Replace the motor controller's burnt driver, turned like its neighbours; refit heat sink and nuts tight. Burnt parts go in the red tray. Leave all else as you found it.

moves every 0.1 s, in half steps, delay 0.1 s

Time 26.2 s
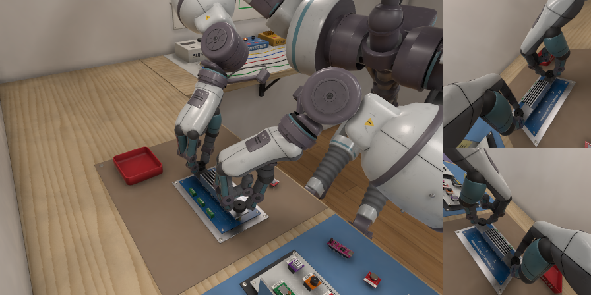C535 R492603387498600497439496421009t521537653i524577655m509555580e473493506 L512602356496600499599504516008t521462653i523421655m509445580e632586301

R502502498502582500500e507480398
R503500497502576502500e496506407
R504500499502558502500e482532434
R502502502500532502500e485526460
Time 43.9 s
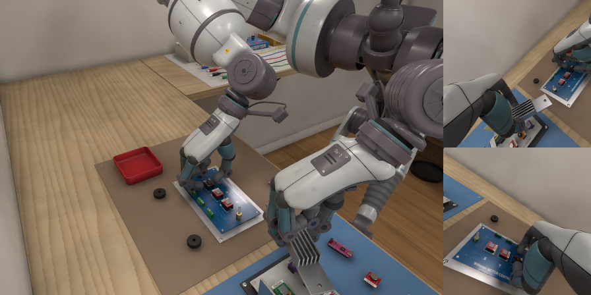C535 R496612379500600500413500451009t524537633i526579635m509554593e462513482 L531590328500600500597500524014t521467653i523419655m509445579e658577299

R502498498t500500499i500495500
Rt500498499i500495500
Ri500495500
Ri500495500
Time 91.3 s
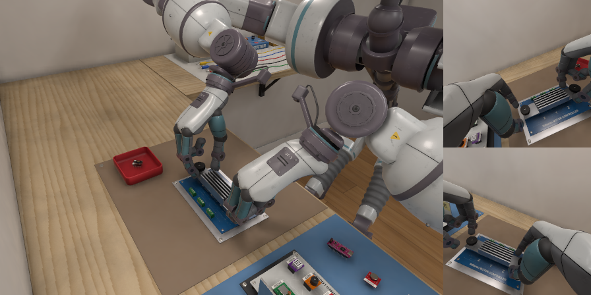C535 R496603386510597478416497445014t525535653i523584654m509555592e457531512 L517603353484597519583503555013t518465652i523416655m508446593e642591301

R482502522 L479500525t503503501
R477506527 L476504530
R488504537i499495500 L485504536i501505499
R499502541t499499500 L495502536t500501500i501507499
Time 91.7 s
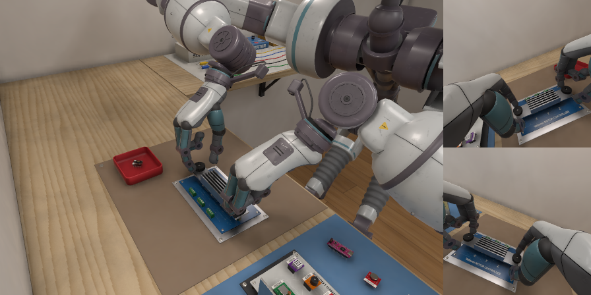C535 R493603390510597478417496445019t522533653i523590655m509555592e459532519 L514603358484597518583503556019t521467653i522410655m508446593e637591301

R504500526i500491499 L501500522i501509499
R504500507
Ri500495499 Li500504499
hold
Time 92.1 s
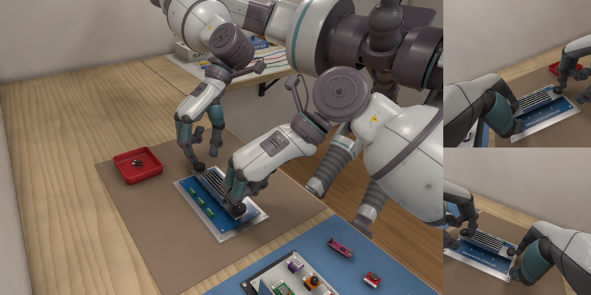C535 R494603395510597478416496445017t521532653i523584655m509555592e460534525 L514603363484597518583504555016t521468653i523417655m508446593e633591302

R497500495i500496499 L495500497500500500500
R468500476e496504493 L471500478i499501500
R442502457e495504485 L448502458i499500500
R459504460i499501500e493498479 L463504461i499498500
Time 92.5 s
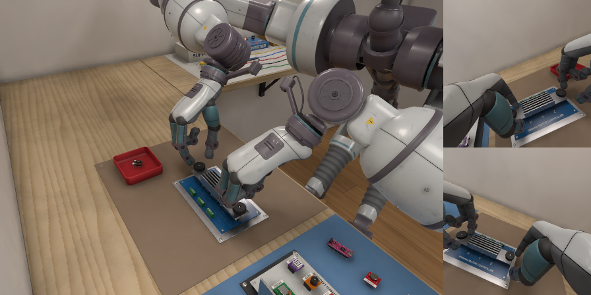C535 R489602392510597478416496445015t521532653i523580654m509555592e460535524 L510602359484597518583504555015t521468653i523419654m508446593e632591302

R496502472i499503500 L497504476i499497500
R519498475i500504501 L519498475
R522500469t505504500 L521500467t496494499i500498501
R515502464t508505500i500501500 L511502459t494493499
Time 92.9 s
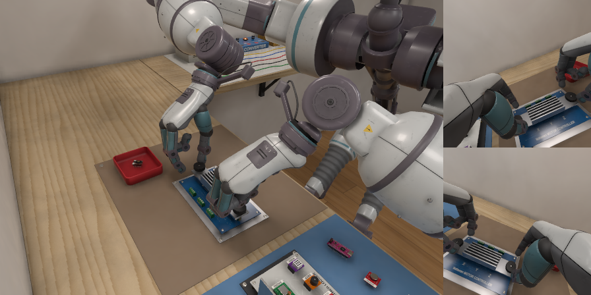C535 R488602387511597478417497445022t515527653i523584655m509555592e458533519 L509603355484597518583503555022t526474654i523416654m508446593e633591302

R509502467t510509500 L508504461t493490498
R530502498t508513499 L530506496t495488498
R551502530t504511499e500500502 L556504533t499492499e540498497
R537496537t499503499 L540496543t502501500e518496498
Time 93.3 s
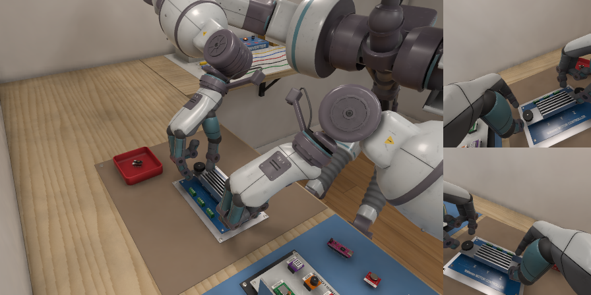C535 R493603383511597479417497445015t525534653i523584654m509555592e457530512 L514604350484597519583503555014t519465652i523415655m508446593e640591301

R504496528t497498500 L502494530e484496499
R482502522t496496500 L479502525t502504501
R477508527i499499500 L476506530
R487506536 L485504536i501505499
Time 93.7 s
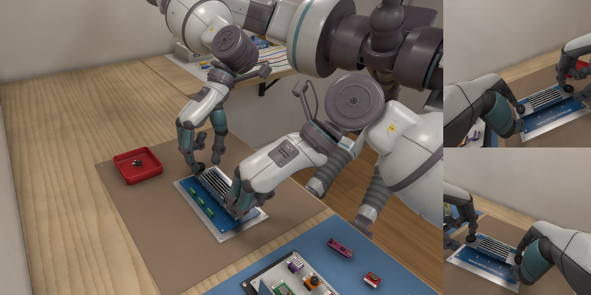C535 R495602388510597478417496445017t522533653i523587655m509555592e458532517 L515603356483597518583504556019t521468653i522411656m508446593e639591301

R494504536i499496500 L490502531i501507499
R470504504i500494499 L467500501i501509498
R444502467i500494499 L446502469i501509498
R459504460i500499500 L463504463i500502500
